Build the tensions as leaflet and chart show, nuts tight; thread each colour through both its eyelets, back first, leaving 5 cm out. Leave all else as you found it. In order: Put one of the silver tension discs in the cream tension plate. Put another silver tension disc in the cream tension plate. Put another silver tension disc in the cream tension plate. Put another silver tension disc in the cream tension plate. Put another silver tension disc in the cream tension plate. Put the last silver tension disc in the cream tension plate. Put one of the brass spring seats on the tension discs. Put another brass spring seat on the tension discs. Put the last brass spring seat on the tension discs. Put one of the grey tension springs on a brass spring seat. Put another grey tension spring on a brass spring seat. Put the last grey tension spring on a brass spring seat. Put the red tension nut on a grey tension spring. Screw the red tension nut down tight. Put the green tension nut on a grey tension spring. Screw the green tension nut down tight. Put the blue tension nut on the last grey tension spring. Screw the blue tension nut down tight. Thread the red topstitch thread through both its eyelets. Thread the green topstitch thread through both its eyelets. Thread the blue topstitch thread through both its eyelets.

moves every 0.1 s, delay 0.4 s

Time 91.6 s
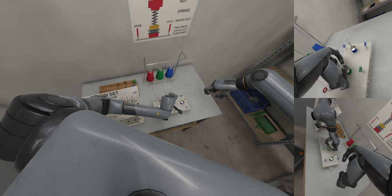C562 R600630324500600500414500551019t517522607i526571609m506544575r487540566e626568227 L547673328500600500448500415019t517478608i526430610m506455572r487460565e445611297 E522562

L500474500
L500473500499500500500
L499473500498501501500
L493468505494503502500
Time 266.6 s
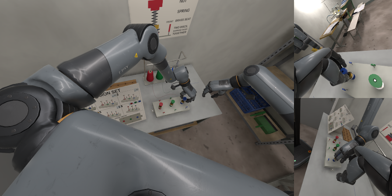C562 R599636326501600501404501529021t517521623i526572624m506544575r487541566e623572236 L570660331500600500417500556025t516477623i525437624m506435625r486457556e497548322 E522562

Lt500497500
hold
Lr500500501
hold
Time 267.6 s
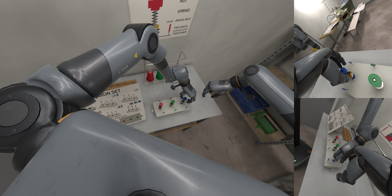C562 R599636326501600501404501529021t517521623i526572624m506544575r487541566e623572236 L570660331500600500417500556032t517478623i526429624m506429625r487460566e496547322 E522562

L489462496515496491500t500502500i500497500m500497500
L489462493515496492500t500508500i501492500m500492500
R499501500 L489461491516495492500t500509500i501491500m500491500
R489506503499495500500 L491462487516494492500
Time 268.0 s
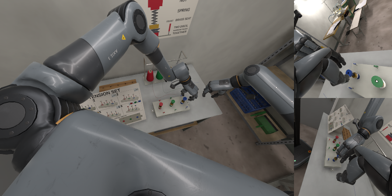C562 R599636326501600501404500529021t517521623i526572624m506544575r487541566e623572236 L569647331510599513415501553032t517478623i526429624m506429625r487460566e479537330 E522562

R475512506499489499500 L493463482515493492500
R462516510500485499500 L495465478514492491500
R456517512500482499500 L497469477513492490500e492509500
R454518513500481500500 L500473475512492489500e499511502
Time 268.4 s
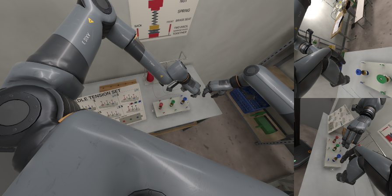C562 R598636326501600500404501528021t517521623i526572624m506544575r487541566e623573237 L564630329520591537412500547047t517485623i526422625m506421625r487460566e459538335 E522562

R458518513500482500500 L501477476511492488500
R472521508500486500500 L502480477511493487500
R487523503500491500500 L502484479511494487500
R497516500 L502487482510495486500
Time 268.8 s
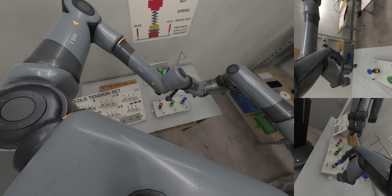C562 R581643331502600500400502504021t517521623i526572624m506544575r487541566e616579250 L563614320526577558407504537050t517487623i527420624m506420625r487460566e453542335 E522562

L501489484510495486500e513521498
L499491486510495486500e513519498
R500499500 L498492488510496485500e513518497
L498493490510497485500e512519496
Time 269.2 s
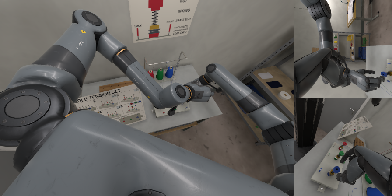C562 R571652334501600500401501486021t517521623i526572624m506544575r487541566e609583257 L564605312533561572406517529050t517487623i527420624m506420625r487460566e457551334 E522562

R499500501 L497494492510497486500e512518495
L497494494511496486500
L497494494511496485500
L497494494511497485500
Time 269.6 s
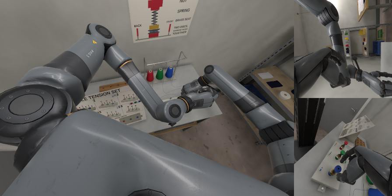C562 R571653334501600500401501486021t517521623i526572624m506544575r487541566e609583257 L563599307539541582410534526050t517487623i527420624m506420625r487460566e461559333 E522562

L497494495510497486500
L498495497509498489500
L498497499506498492500e509504497
L499499499503499496500
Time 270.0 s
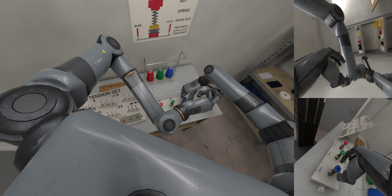C562 R571653334501600500401501486021t517521623i526572624m506544575r487541566e609583257 L562595304541518589417549528050t517487623i527420624m506420625r487460566e466567331 E522562

hold
hold
hold
hold
